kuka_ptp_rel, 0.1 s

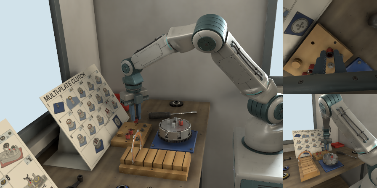R joints -39 37 -53 99 33 61 19, 572 14 886, 0 -1 -100, -70 -72 1, 16. Torso joints 413. Base. Camera 230 1056 1402, 27 -90 -35, -96 -26 -6

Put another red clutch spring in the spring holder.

PTP_REL {A1 0.04, A2 0.14, A3 0.11, A4 0.01, A5 0.11, A6 -0.14, A7 -0.01}
GRIP(10.1)
